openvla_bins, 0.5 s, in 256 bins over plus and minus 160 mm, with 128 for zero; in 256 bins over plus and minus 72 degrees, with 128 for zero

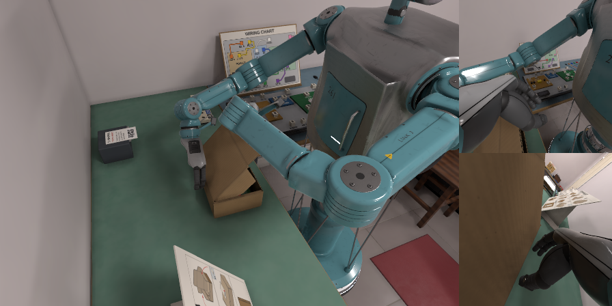R -105 80 886, -9 75 65, 26 65 -72, 59, tips 15 10 124, 21 84 125, 4 84 125. L 113 -75 794, 60 43 68, 32 64 -69, 25, tips 15 -27 124, 21 -67 125, 4 -66 125. Base. Camera 728, 1 -74 -67

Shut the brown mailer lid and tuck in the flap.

133 128 131 128 128 128 157 128 128 128 128 128 128 128 128 128 117 141 134 128 128 128 66 128 128 128 128 128 128 128 128 128 128 128 128
